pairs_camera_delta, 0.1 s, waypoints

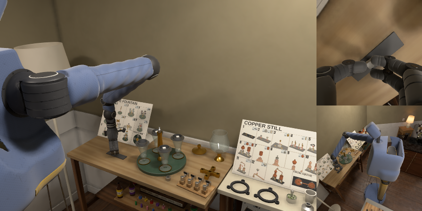R -278 298 1731, 7 94 35, 16 33 -93, 6, tips 0 -16 159, 15 12 160, -15 13 160. Base. Camera 891, -6 -93 -35

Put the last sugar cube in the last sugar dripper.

position x=+2 y=-30 z=-13 grip=-6 thumb thumb_x=+0 thumb_y=+6 thumb_z=-3 index index_x=+0 index_y=-4 index_z=-2 middle middle_x=+0 middle_y=-4 middle_z=-2 | base forward=+0 left=+0 turn_left=+0.0
